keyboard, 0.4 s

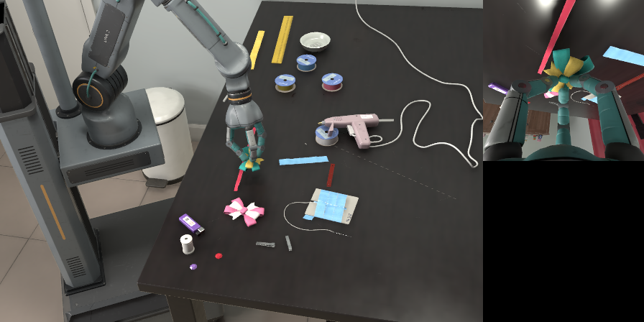R -67 1048 1190, 10 94 -34, 96 -18 -21, 17, tips 0 -18 146, 16 11 146, -11 6 144. Camera 1878, -6 66 74, 100 9 0

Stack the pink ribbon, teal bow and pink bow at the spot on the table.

> a10 f35 w30 e3 x15 thumb 0 -1 1 index 2 0 1 middle -2 1 1
